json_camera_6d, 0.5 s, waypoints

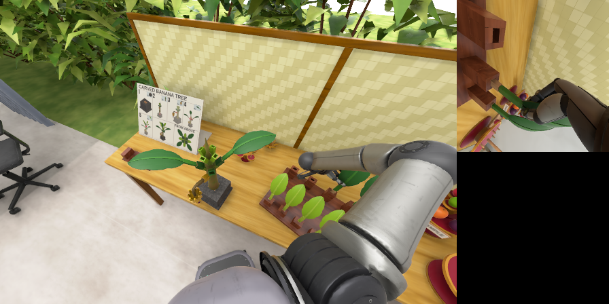R 473 123 625, 64 76 -5, 66 -52 54, 4, tips 12 27 105, 17 42 105, 4 45 105, -10 48 102. Base. Camera 743, 0 -62 -79
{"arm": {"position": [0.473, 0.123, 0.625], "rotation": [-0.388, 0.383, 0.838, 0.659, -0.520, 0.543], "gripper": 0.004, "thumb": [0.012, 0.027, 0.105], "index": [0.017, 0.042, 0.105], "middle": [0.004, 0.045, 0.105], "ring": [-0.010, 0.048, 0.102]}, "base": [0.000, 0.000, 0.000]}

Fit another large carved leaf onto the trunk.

{"arm": {"position": [0.474, 0.105, 0.602], "rotation": [-0.373, 0.386, 0.844, 0.669, -0.519, 0.533], "gripper": 0.000, "thumb": [0.013, 0.034, 0.103], "index": [0.017, 0.040, 0.104], "middle": [0.004, 0.045, 0.105], "ring": [-0.010, 0.048, 0.102]}, "base": [0.000, 0.000, 0.000]}
